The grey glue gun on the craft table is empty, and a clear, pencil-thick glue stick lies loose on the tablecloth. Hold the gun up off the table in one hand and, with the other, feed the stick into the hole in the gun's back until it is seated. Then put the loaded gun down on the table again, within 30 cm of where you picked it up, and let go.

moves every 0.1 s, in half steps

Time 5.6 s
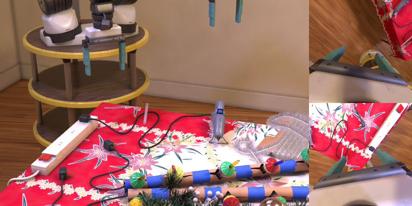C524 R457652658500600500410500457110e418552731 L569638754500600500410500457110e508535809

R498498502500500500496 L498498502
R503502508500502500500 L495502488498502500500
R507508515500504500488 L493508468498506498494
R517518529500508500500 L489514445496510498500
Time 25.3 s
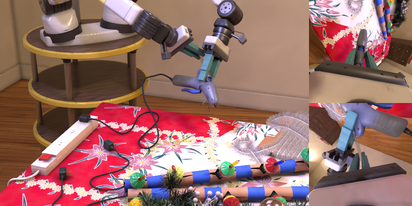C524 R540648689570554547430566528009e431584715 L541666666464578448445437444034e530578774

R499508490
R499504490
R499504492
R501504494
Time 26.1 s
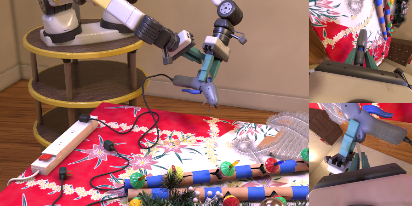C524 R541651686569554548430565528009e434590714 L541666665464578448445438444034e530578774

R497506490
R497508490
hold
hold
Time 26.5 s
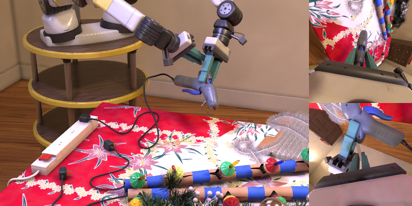C524 R541651685569554548430565529009e434592714 L541667665465578448445438444034e530578774

hold
hold
R497506492
R497506490
hold
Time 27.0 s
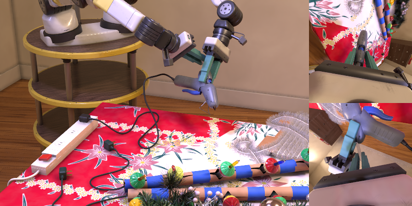C524 R542651685569553548430565529009e435593714 L541667665465578448445438444033e530578774

R497508490
hold
R497506490
R497506490
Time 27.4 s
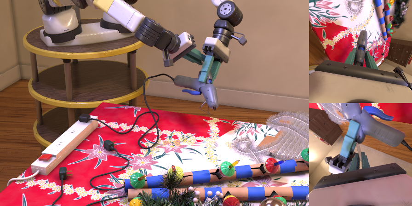C524 R542651684569553549430565529009e435593714 L541667664465577447445437444033e530578774

hold
R495506492
R494502499
R492496505
R493492509
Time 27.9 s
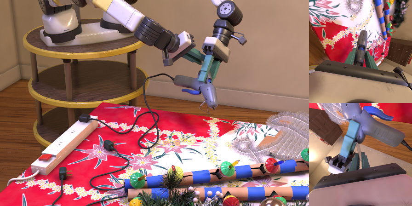C524 R541651685570554548430565529009e434591714 L541666665464577448445437445033e530578774

R493492511
R495492509
R495492509
hold
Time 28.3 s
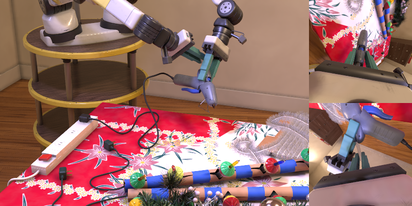C524 R541650686570554547430566528009e433589714 L541666666464577448445437445033e530577775

hold
R496494504
hold
hold
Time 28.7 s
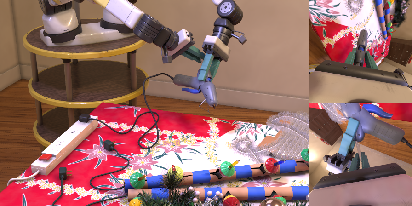C524 R541650687570554547430566528009e432588714 L541666666464578448445437444033e530577775

R492498505498498498500
R490500505493494495500
R486502505491492493500
R485502507491490491500
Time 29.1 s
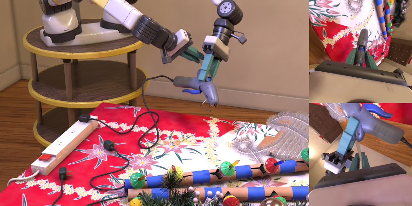C524 R539651688570553548432570522009e431588714 L541666666464578448445437444033e530577775

R484504505491490491500
R486502505491490491500
R488502505493492495500
R492500505496496496500
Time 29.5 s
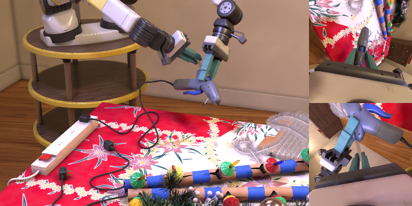C524 R537652688570552550434574514009e429588713 L541666666464578448445438444033e530577775

R496496504498500500500
R503492506502504504500
R504492504502506504500
R502494504502506504500
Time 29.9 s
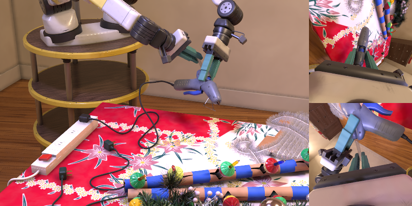C524 R538651689570553548433573517009e429587713 L541666665464578448445437444033e530578774

hold
R498498502
hold
hold
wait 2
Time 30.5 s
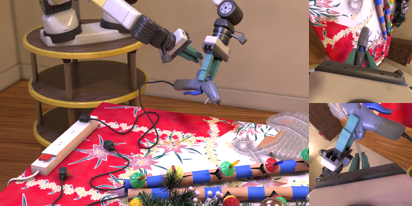C524 R538651689570553548433572518009e429586713 L541666665464578448445437444033e530578774

R497494506
R495492512
R493492513
R495494509
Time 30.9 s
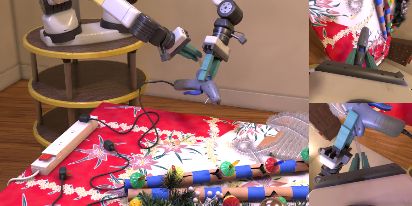C524 R538650691570553548433572518009e428584714 L541666666464578448445437444033e530578774

R498498502
R500500498
R499504494
R501504490
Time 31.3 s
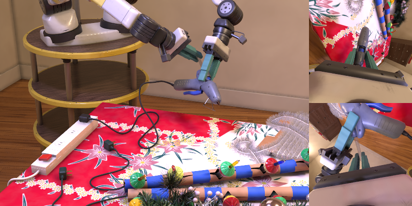C524 R538651689570553548433572518009e428585714 L541666666464578448445438444033e530578774

R501504490
R501504492
R500502496
R498500498
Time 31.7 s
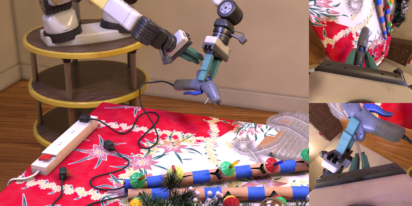C524 R539652688570553548433572518009e430588713 L541666665464578448445438444033e530578774

R496498500
hold
hold
hold
R492488519
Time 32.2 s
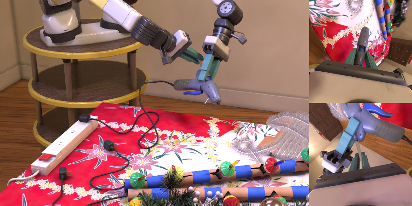C524 R539651688570553548433572518009e430588713 L541666665464578448445437444033e530578774

R487480535
R482472548
R481468554
R481466556
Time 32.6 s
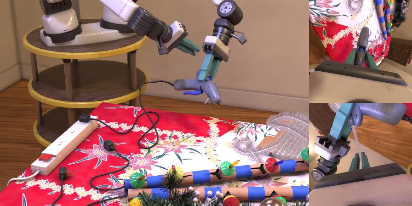C524 R535645698570553548433572518009e424576716 L541666666464578448445437444033e530578774

R479466554
R468460547
R457454538500498500500
R438462524494490501500
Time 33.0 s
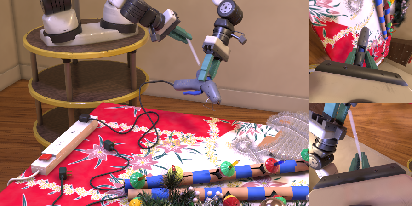C524 R528637707570554548433572517009e416564720 L541666666464578448445437444033e530578774

R425478511488482501500
R428504501482476502500
R440528497480472502500
R445538495478470502500
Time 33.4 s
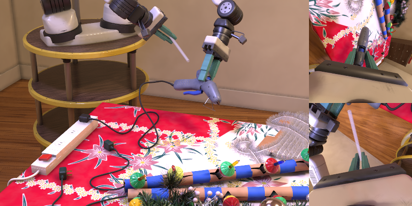C524 R514640707560561552431572494009e410560722 L541666666464578448445438444033e530578774

R447540493476470502500
R447540495476470502500
R447540495478470502500
R447540495478470502500
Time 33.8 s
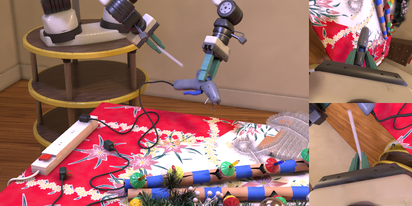C524 R503649706547571553435568467009e409561721 L541666665464578448445438444033e530578774

R447540493476470502500
R447540493476470504500
R447540493478472502500
R447540493478472502500
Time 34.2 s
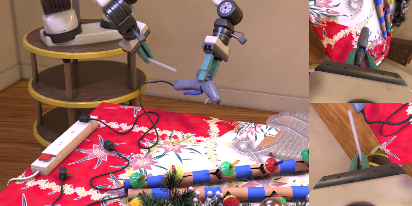C524 R491658704535580549444560442009e409561721 L541666665464578448445438444033e530578774

R447540491476470502500
R447538491476470502500
R449538491478470502500
R449538491478472502500
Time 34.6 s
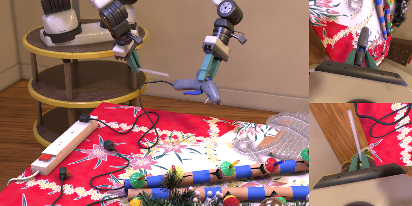C524 R480667701524588541459547422009e407559721 L541666665464578448445438444033e530578774

R449540491476472502500
R447538491476470502500
R449538491478470502500
R449538489478472502500
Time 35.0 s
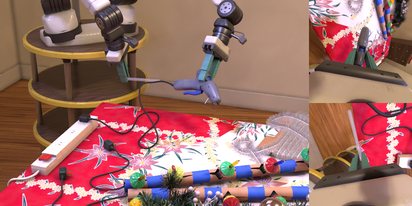C524 R469676699515594530477533408009e405557723 L541666665464578448445438444033e530578774

R449538489476472502500
R451538490476470502500
R451536490476470502500
R451538488478472502500
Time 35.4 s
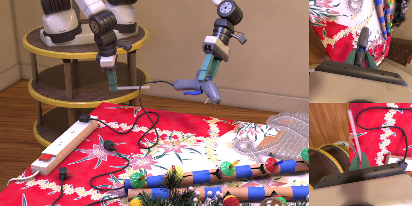C524 R459684696508598515499515401009e404555724 L541666665464578448445438444033e530578774

R453540488478472502500
R455548490478474502500
R461554491482476502500
R474564496488486501500
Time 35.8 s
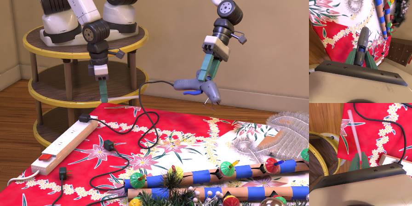C524 R450696694505600503517502401009e405555724 L541666666464578448445438444033e530578774

R486568499494494501500
R496556500
R498538500
R498518500498500500500
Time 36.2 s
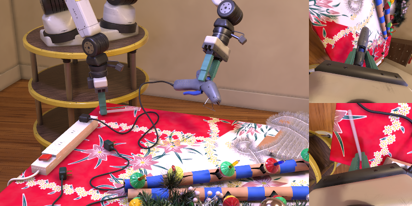C524 R449707694505600501518500402009e410562720 L541666665464578448445438444033e530578774

hold
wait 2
R498498502500500500511
hold
hold
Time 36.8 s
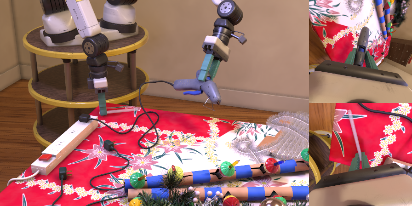C524 R449707694505600501519500402009e411562720 L541666665464578448445438444033e530578774

hold
hold
hold
R500496502500500500504
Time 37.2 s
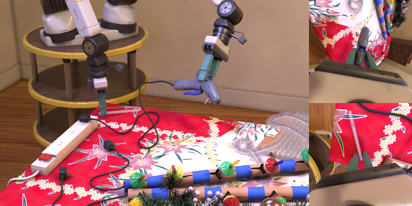C524 R449707694505600501519500402025e411562720 L541666665464578448445438444033e530578774

R506476501
R520458504500500500503
R551464509500500502500
R582482515498500504503
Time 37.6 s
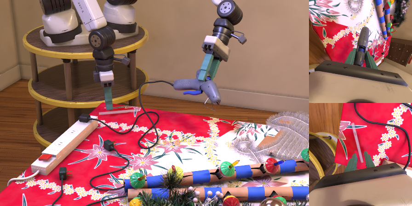C524 R457700695504600501519500402031e412559723 L541666666464578448445438444033e530578774

R596494519499500506500
R592496518499502506500
R572496514
R547496510500500502500
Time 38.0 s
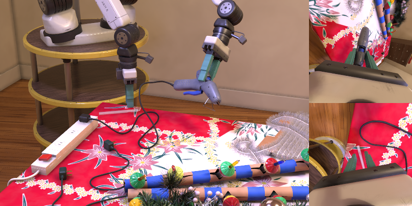C524 R475700698500600500518500402030e427562726 L541666665464578448445438444033e530578774

R522498504
hold
hold
hold
R500514504500500498495
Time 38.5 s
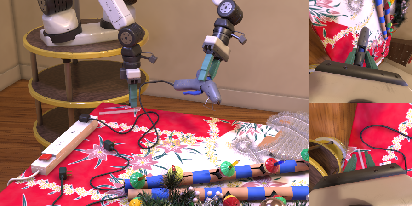C524 R477700698500600500518500402030e429563726 L541666666464578448445437444033e530578774

R503530506
R503534506500498500500
R501528506
R500516504
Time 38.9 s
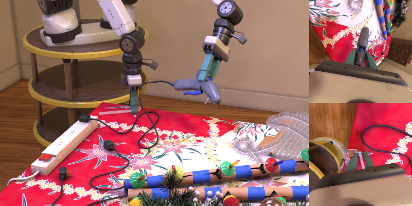C524 R478707699500600500519500402025e432567725 L541666665464578448445438444033e530578774

hold
hold
R498498502500500500474
hold
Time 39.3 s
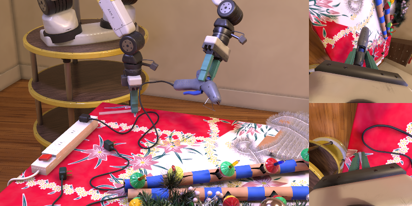C524 R478707699500600500519500402010e432568725 L541666666464578448445437444033e530578774

hold
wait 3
R498478502
R500454502500498498500
R508428501497494492500
